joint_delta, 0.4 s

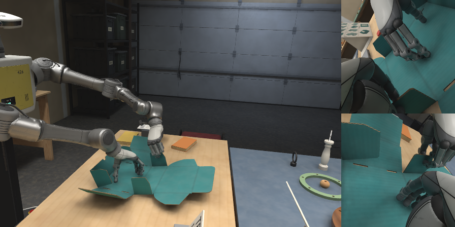R joints 73 39 -91 88 67 -30 22, 713 -31 17, 2 1 -100, 58 81 2, 93, tips 10 -5 133, 24 105 135, 7 103 135, -12 106 131. L joints 68 35 -64 66 91 -46 -57, 818 102 60, 37 3 -93, -8 100 0, 0, tips 18 -42 122, 20 -56 124, 7 -47 80, -11 -44 71. Torso joints 703. Base. Camera 1142 -935 601, -25 92 -29, 96 27 4

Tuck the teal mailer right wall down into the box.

R496491491484523503480499t501506502i500500500m500510502r500500500 L480569467663419534650501t504469483i507528477m500500494r500500495 T498 B500500500
